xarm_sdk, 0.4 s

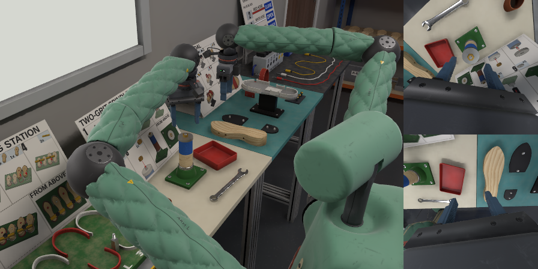R 497 -625 1079, 0 0 -100, 0 -100 0, 64. L 564 -388 1072, 0 0 -100, 82 58 0, 64. Camera 144 668 1681, 28 -82 -50, -94 -33 1
right.set_servo_cartesian([496.8, -625.1, 1079.0, 180.0, 0.2, 0.0])
right.set_gripper_position(492)
left.set_servo_cartesian([563.7, -388.2, 1072.2, -180.0, 0.1, 125.4])
left.set_gripper_position(495)

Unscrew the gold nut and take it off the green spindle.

right.set_servo_cartesian([496.5, -624.9, 1079.1, 180.0, 0.2, 0.0])
left.set_servo_cartesian([564.7, -388.9, 1046.6, -180.0, 0.0, 114.2])
left.set_gripper_position(219)
